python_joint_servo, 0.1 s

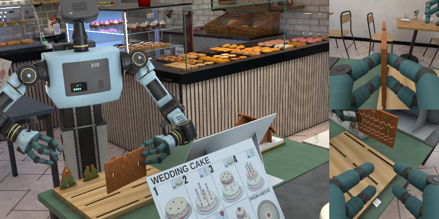R joints 9 52 -3 110 93 -62 48, 512 -222 198, 45 72 -53, 84 -54 0, 24, tips 19 -20 131, 19 20 131, -19 20 131, -19 -20 131. L joints 26 25 -23 80 105 -55 17, 582 69 158, 35 -92 -16, -93 -36 5, 1, tips 18 8 131, 19 -9 131, -19 -9 130, -19 8 130. Torso joints 713. Base. Camera 1935 -383 736, -89 36 -28, 38 92 -5
right.servo_j([0.149, 0.910, -0.055, 1.926, 1.621, -1.085, 0.834])
right.gripper.move(0.024)
right.move_thumb(0.019, -0.020, 0.131)
right.move_index(0.019, 0.020, 0.131)
right.move_middle(-0.019, 0.020, 0.131)
right.move_ring(-0.019, -0.020, 0.131)
left.servo_j([0.458, 0.435, -0.398, 1.394, 1.839, -0.966, 0.303])
left.gripper.move(0.001)
left.move_thumb(0.018, 0.008, 0.131)
left.move_index(0.019, -0.009, 0.131)
left.move_middle(-0.019, -0.009, 0.130)
left.move_ring(-0.019, 0.008, 0.130)
torso.move(0.713)
base.move(0.000, 0.000, 0.000)

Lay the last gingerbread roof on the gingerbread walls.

right.servo_j([0.149, 0.910, -0.056, 1.926, 1.619, -1.085, 0.836])
right.gripper.move(0.025)
right.move_thumb(0.019, -0.019, 0.131)
right.move_ring(-0.019, -0.020, 0.130)
left.servo_j([0.434, 0.591, -0.338, 1.628, 1.806, -0.904, 0.609])
left.gripper.move(0.000)
left.move_thumb(0.018, -0.009, 0.122)
left.move_index(0.019, 0.017, 0.116)
left.move_middle(-0.019, 0.014, 0.117)
left.move_ring(-0.019, -0.015, 0.117)
